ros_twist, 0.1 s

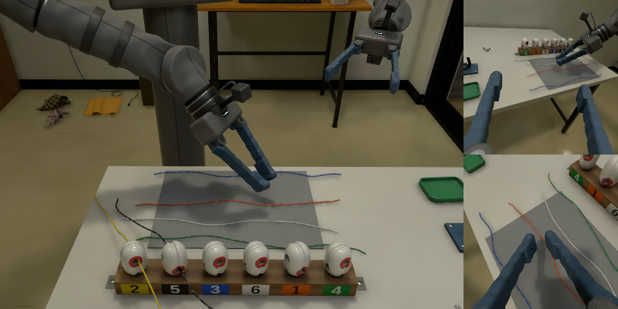R 590 64 60, 46 50 -73, 73 -68 -1, 16. L 444 334 161, 68 -68 -27, -71 -71 0, 124. Camera 1130 -154 520, -79 23 -57, 28 96 0

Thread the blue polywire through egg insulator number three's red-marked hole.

right_twist: {linear: {x: -0.073, y: 0.210, z: -0.027}, angular: {x: 0.03, y: -0.05, z: 0.60}}
right_gripper: {position: 0.016}
left_twist: {linear: {x: 0.000, y: 0.000, z: 0.000}, angular: {x: 0.00, y: 0.00, z: 0.00}}
left_gripper: {position: 0.124}
